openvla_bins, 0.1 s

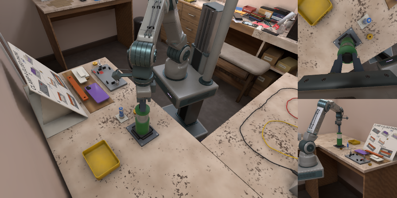R -24 25 690, -3 71 70, -10 -70 71, 26. Camera 1532, 3 -71 -70

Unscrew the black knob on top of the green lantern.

128 128 128 129 102 102 1
